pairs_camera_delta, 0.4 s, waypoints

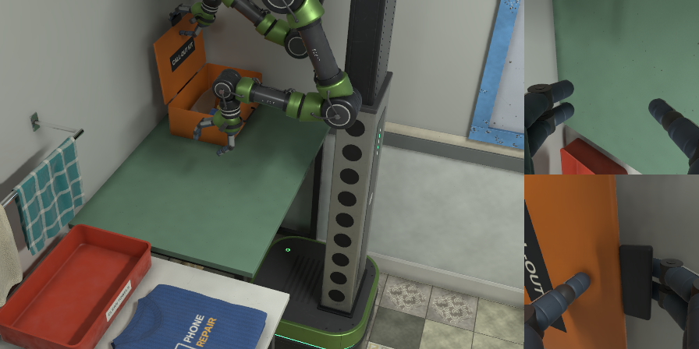R -303 -540 2428, -81 22 54, -47 -80 -38, 44, tips 0 -29 145, 12 32 146, -12 32 146. L -167 -100 2128, -53 54 65, 77 62 12, 70, tips 0 44 146, 12 -43 147, -12 -43 147. Base. Camera 1401, 1 -80 -60

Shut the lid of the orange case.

R: position x=+22 y=+0 z=-10 rotation rx=+0.1 ry=-0.2 rz=+0.2 grip=-18 thumb thumb_x=+0 thumb_y=+9 thumb_z=-1 index index_x=+0 index_y=-9 index_z=-1 middle middle_x=+0 middle_y=-10 middle_z=-1 | L: position x=+0 y=+0 z=+0 grip=+1 thumb thumb_x=+0 thumb_y=+0 thumb_z=+0 index index_x=+0 index_y=+0 index_z=+0 middle middle_x=+0 middle_y=+0 middle_z=+0 | base forward=+0 left=+0 turn_left=+0.0
